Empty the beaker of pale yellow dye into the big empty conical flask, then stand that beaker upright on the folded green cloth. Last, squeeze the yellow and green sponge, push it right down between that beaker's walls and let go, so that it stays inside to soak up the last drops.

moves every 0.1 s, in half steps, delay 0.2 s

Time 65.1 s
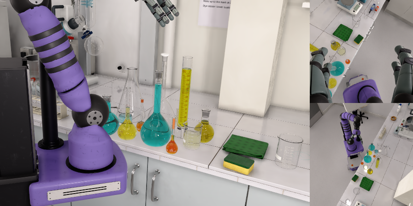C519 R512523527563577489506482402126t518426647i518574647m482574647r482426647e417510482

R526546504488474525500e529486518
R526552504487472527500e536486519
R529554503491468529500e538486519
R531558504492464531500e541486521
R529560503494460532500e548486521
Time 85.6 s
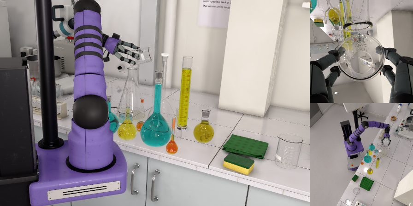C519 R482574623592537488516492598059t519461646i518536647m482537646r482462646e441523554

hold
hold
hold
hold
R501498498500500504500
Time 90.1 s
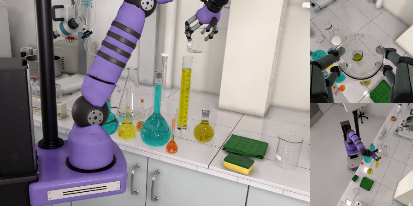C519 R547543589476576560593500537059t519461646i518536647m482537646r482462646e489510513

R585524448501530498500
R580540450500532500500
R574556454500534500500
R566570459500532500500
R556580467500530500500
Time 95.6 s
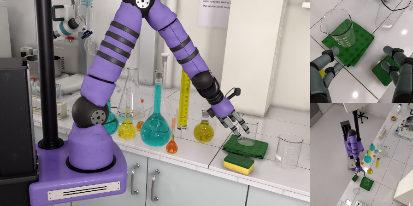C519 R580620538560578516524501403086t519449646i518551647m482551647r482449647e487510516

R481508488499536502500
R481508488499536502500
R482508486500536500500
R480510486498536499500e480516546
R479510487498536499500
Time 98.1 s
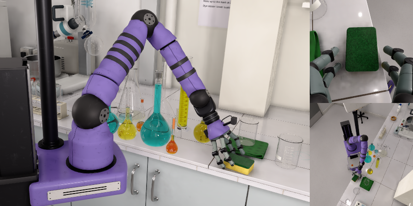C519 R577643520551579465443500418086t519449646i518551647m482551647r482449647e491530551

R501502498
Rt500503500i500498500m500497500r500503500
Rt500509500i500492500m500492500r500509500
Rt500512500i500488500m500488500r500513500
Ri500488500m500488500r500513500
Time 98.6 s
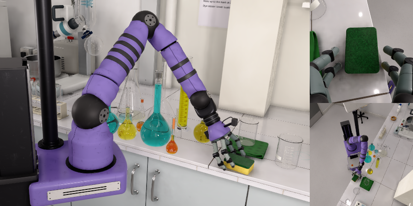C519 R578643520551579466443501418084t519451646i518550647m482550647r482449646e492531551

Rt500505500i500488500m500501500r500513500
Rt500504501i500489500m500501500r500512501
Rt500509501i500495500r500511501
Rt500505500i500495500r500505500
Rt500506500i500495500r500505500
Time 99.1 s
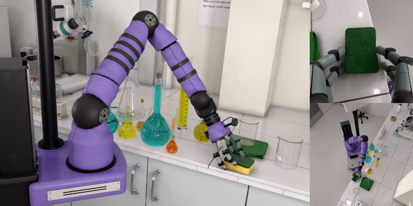C519 R578643520551579466443501418057t519462647i518535647m482548647r482462647e492531551

Rr500505500
Rr500505500
hold
Ri500497499
hold
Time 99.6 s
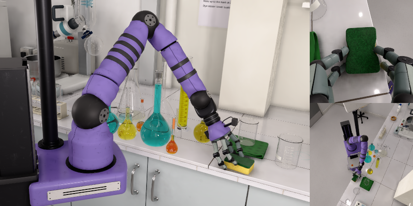C519 R578643520551579466443501418049t519468647i518533647m482548647r482464647e492531551

hold
Rt500504499i500495499m500496500r500504499
Rt500508498i500489498m500491500r500510498
Rt500510497i500486497m500487499r500513497
Rt500509498i500486497m500486499r500513498
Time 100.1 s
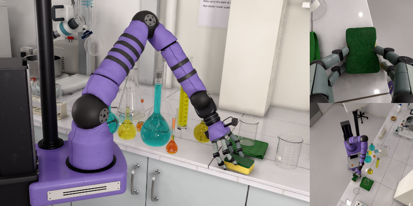C519 R578643520551579466443501418048t519469647i518532647m482548647r482464647e492531551

Rt500508498i500487497m500486499
Rt500507499m500486499r500509499
Rt500507499i500489498m500486499
Rt500505499m500487499r500506499
Rt500503500i500493499m500489500r500503500
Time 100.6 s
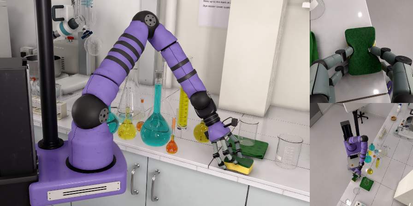C519 R578643519550579465443500418032t519477645i518525646m482545647r482474645e492531551

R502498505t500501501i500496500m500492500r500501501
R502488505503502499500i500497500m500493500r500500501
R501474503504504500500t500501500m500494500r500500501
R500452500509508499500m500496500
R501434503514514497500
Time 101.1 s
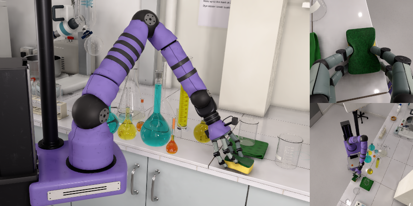C519 R578642520550579465442501418034t519476647i518526647m482542647r482472647e492530550

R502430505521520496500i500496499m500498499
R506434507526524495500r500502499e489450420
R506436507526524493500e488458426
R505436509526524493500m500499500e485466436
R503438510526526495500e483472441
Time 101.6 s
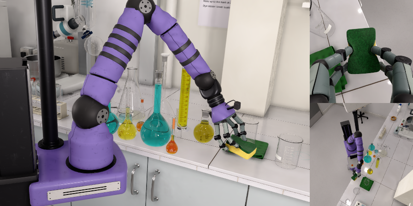C519 R579625521548583471430517431036t519475647i518528647m482541646r482470647e489517532

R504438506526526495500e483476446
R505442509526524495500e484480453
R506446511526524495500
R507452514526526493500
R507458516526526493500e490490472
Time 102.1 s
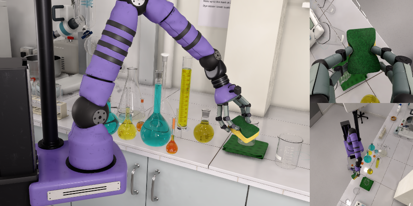C519 R580608524547586481418536456036t519475647i518528647m482542646r482470647e483509517

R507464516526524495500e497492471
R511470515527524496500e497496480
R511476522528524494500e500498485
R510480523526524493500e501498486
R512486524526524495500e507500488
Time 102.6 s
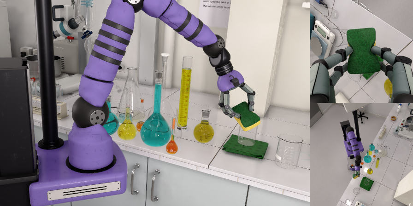C519 R582597529549587492413548489036t519475647i518528647m482542646r482470647e481507510

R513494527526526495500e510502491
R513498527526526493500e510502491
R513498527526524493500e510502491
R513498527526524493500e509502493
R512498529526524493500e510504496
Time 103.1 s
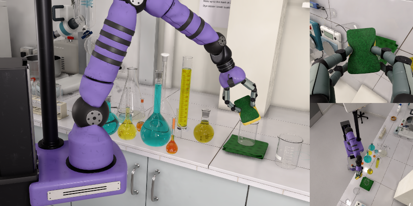C519 R586595536553585501418552523036t519475647i518528647m482542646r482470647e483507507

R512498529526524493500
R513496527526524493500
R512498529526524495500e509504506
R512498529526524495500e508504507
R513498527526526493500e505504515
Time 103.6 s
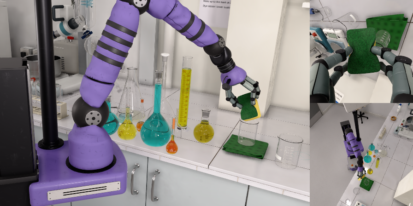C519 R590594544560580508430547554036t519475647i518528647m482542646r482470647e485508507

R512498529526526493500e503504520
R511500526526524493500e499504525
R512502524526524493500
R508504523526524493500
R508504518526526493500
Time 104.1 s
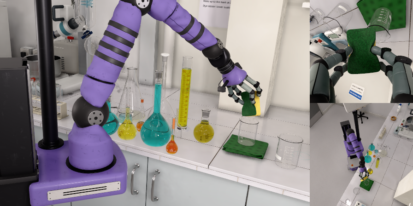C519 R594594552567573512449534579036t519475647i518528647m482542646r482470647e486509511

R506508513528526494500
R504512512527524496500
R504512512526524495500
R504512510525526493500
R503514510521522496500
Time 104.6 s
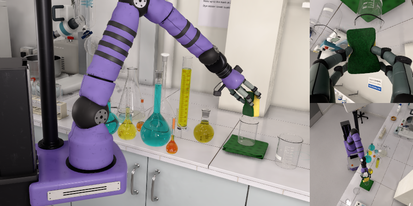C519 R596596556574566513471513595036t519475647i518528647m482542646r482470647e484511522

R504516506517514496500
R503514499508508497500
R497510501
R500506500
R500502500500500500500
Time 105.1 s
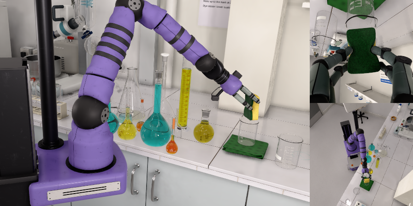C519 R597600558578562512485500599036t519475647i518528647m482542646r482470647e479516538

hold
R499500502
hold
hold
R499502497
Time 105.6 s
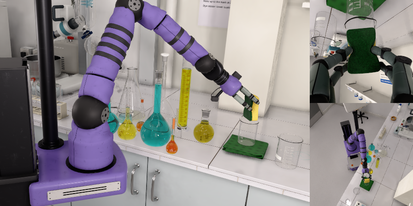C519 R597601558578562512485500599036t519475647i518528647m482542646r482470647e479517539

R500506496
R501512496500502500500
R501516496
R501522498
R501526498
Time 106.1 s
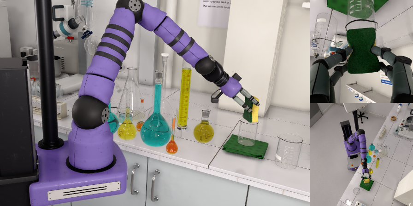C519 R597603558578562511486500599036t519475647i518528647m482542646r482470647e479518541

R500532500
R500536500
R500528500
R500518500
hold
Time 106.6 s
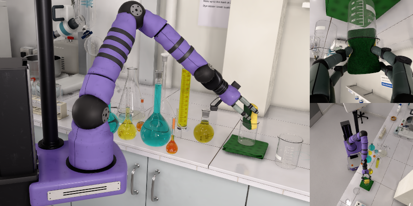C519 R597611558578562511486500599036t519475647i518528647m482542646r482470647e481523548

R500502500
hold
hold
hold
hold
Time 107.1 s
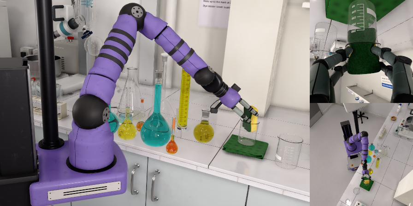C519 R598613557578562511486500599036t519476647i518528647m482542646r482470647e481525551

R500500500
hold
R501500498t499500500i500497499m500499500r500501500
Rt500492500i500505500m500500501r500495500
Rt500484500i500513500m500502500r500489500
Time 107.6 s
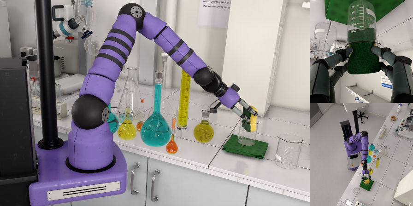C519 R597613558578562511486500599036t519476647i518528647m482542646r482470647e481525551

R500500500t500483500i500514500r500488500
Rt500487499i500512499r500489500
Rt500494500i500508499r500495500
Rt500499500i500503500
Ri500499500
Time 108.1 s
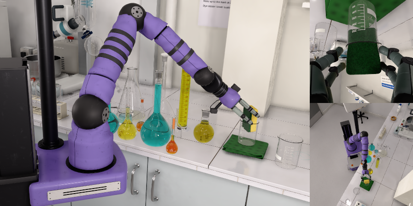C519 R597613557578562511486500599071t519456647i518543647m482544646r482456647e481525551

R499488502i500499500
R501470503i500499500
R504452501500500504500
R510440502499500508500
R514442501497500514500e539452386
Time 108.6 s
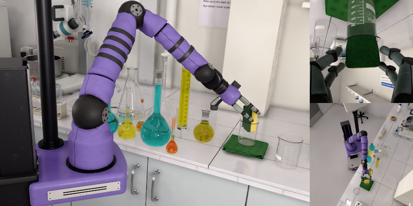C519 R597609558578562511486500599072t519456647i518544647m482544646r482456647e481523548

R514462501497500518500
R514482503497500523500
R511492504497498523500
R509496504499498519500
R506498502499500513500
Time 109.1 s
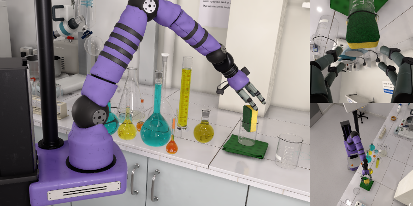C519 R601598558567574509487501599072t519456647i518544647m482544646r482456647e491514523

Re513504488
R499500502
hold
Rt500505500i500494500m500494500r500505500
Rt500511500i500489500m500489500r500511500
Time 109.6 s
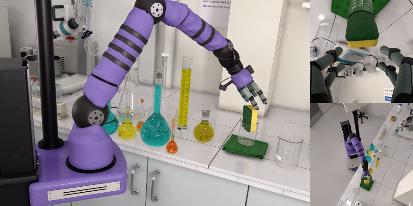C519 R602598559561579508486500599072t519456647i518544647m482544646r482456647e496515518

Rt500512500i500488500m500488500r500512500
Rt500512500i500488500m500488500r500512500
Rt500511500i500488500m500489500r500512500
Rt500510497i500486497m500487497r500514497
Rt500502500i500498500m500499500r500502500
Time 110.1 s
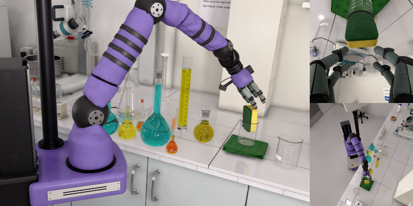C519 R602598559561579508486500599045t519470647i518531647m482531647r482469647e496515518

Rt500503499i500497499m500497499r500503499
R500502500t500511497i500486496m500486496r500514496
R500510500t500501501i500499501m500500501r500501501
R500522500t500502502i500498502m500499502r500502502
R502532501t500500502i500501503m500501503r500499503e515508500
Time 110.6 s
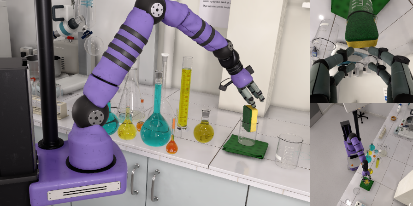C519 R602599559561579508486500599019t519482644i518517644m482518644r482483644e496515518

R503542499e518512503
R503550499t500505499i500494499m500494499r500507498e516514515
R501550503t500517493i500477489m500478490r500524489e513514520
R500546500t500525488i500466481m500467482r500534481e512514520
R501538498t500517493i500478489m500479490r500521490e509512516
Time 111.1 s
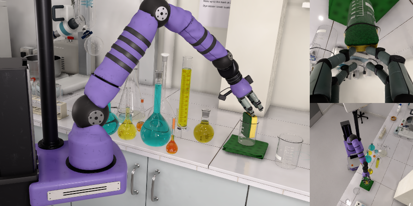C519 R602609559561579508486500599015t518484646i518515646m482516646r482485646e500518520

R499528502t500505499i500494499m500491498r500508498e507510514
R499520502t500502500i500499502m500496500r500503500e504508510
R500514500t500502500i500501502m500499500r500501500e503506508
R499508502t500502500i500502502m500500501r500500501e502502505
Rt500501500i500503502m500501501r500499501e501502503
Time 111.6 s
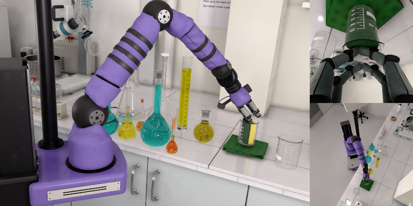C519 R603617558561579508486500599000t518491644i518503642m482507644r482495643e502521524

R499504502t501500500i500504502m500502501r500498501
Rt501500500i500505503m500502501r500498501
Ri500505503m500502501r500498501
R500504500t500500501i500505503m500502501r500498501
R499504504t500499501m500502501r500498501
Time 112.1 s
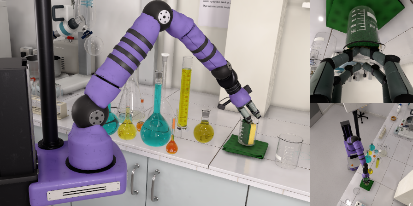C519 R603617558561579508487500599000t518490645i518505643m482510645r482493645e503521524

R499502504i500505502
R499494504
R499484502
R494464500t500494501i500510503m500506501r500493501
R486442499t500479502i500524504m500520502r500479502
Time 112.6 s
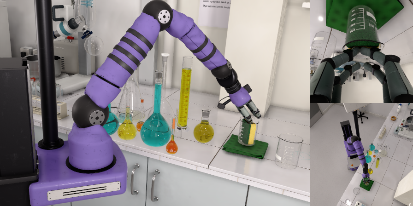C519 R603616559561579508486500599000t518490646i518506644m482511646r482491646e502521523

R465424495t500468501i500534502m500531501r500467501
R446418489t500472500i500530500m500528500r500471500
R440424489r500481499
R445434491m500508499
R460454493t500498499
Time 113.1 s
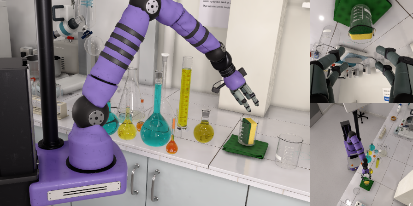C519 R593598557561579508486500599066t518458647i518540648m482540648r482460647e492513516

R476470495
R488486497
R496496500
hold
hold
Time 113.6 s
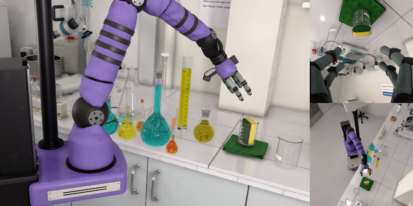C519 R585589556561579508486500599075t518455646i518545647m482545647r482455647e482507511

hold
hold
hold
hold
R498498499
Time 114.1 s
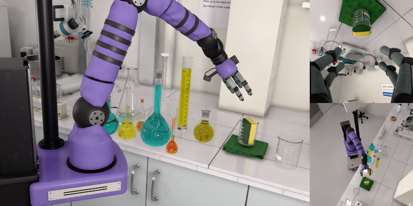C519 R586589556561579508486500599075t518455646i518545647m482545647r482455647e482507511

hold
hold
hold
hold
hold
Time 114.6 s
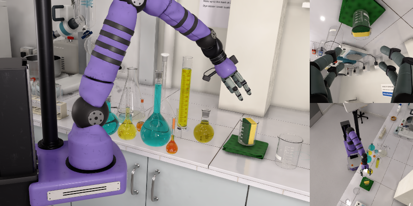C519 R585589556561579508486500599075t518455646i518545647m482545647r482455647e482507511

hold
hold
hold
hold
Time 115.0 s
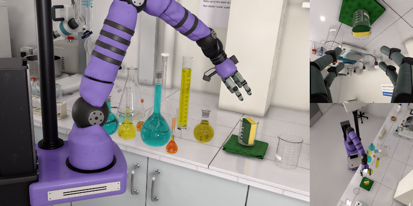C519 R585589556561579508486500599075t518455646i518545647m482545647r482455647e482507511

hold
hold
hold
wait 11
R499500502
done
